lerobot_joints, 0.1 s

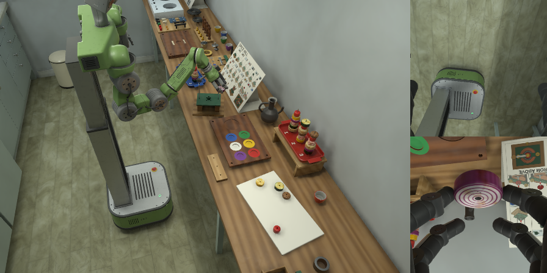R joints -16 -11 82 62 30 -124 -30, 595 -108 1121, 57 -7 -82, 12 99 0, 43, tips 18 -29 147, 18 29 147, -18 22 145, -18 -23 145. L joints 89 30 69 1 137 124 -126, 94 750 1008, 0 0 -100, 100 10 0, 126, tips 18 74 147, 18 -74 147, -18 -74 147, -18 74 147. Torso joints 746. Base. Camera 109 -1434 2141, 20 68 -71, 96 -28 0
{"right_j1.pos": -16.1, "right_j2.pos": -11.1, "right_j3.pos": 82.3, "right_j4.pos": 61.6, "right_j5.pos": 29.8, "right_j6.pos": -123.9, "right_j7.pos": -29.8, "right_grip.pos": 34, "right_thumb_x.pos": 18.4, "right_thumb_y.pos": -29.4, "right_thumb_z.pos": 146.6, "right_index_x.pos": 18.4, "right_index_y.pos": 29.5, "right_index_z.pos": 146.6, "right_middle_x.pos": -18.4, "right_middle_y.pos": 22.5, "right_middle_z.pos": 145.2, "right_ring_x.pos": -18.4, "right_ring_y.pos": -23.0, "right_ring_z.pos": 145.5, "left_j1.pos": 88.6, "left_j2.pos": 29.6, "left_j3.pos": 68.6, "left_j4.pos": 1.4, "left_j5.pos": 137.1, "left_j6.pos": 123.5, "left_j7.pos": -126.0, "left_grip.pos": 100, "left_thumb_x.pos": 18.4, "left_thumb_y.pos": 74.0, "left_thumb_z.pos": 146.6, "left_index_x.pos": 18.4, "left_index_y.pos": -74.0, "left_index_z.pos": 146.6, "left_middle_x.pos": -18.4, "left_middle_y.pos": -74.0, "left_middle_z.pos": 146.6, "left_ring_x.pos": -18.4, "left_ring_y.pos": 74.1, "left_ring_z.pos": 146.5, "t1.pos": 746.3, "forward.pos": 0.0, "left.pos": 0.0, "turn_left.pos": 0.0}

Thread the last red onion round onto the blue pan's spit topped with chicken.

{"right_j1.pos": -16.1, "right_j2.pos": -11.0, "right_j3.pos": 82.2, "right_j4.pos": 61.4, "right_j5.pos": 29.7, "right_j6.pos": -123.9, "right_j7.pos": -29.8, "right_grip.pos": 22, "right_thumb_x.pos": 18.4, "right_thumb_y.pos": -24.1, "right_thumb_z.pos": 145.6, "right_index_x.pos": 18.4, "right_index_y.pos": 22.5, "right_index_z.pos": 145.1, "right_middle_x.pos": -18.4, "right_middle_y.pos": 22.9, "right_middle_z.pos": 145.8, "right_ring_x.pos": -18.4, "right_ring_y.pos": -22.7, "right_ring_z.pos": 145.6, "left_j1.pos": 88.6, "left_j2.pos": 29.7, "left_j3.pos": 68.3, "left_j4.pos": 1.4, "left_j5.pos": 137.2, "left_j6.pos": 123.5, "left_j7.pos": -125.9, "left_grip.pos": 100, "left_thumb_x.pos": 18.4, "left_thumb_y.pos": 74.0, "left_thumb_z.pos": 146.6, "left_index_x.pos": 18.4, "left_index_y.pos": -74.1, "left_index_z.pos": 146.5, "left_middle_x.pos": -18.4, "left_middle_y.pos": -74.1, "left_middle_z.pos": 146.5, "left_ring_x.pos": -18.4, "left_ring_y.pos": 74.1, "left_ring_z.pos": 146.5, "t1.pos": 746.3, "forward.pos": -0.2, "left.pos": 48.9, "turn_left.pos": 0.0}
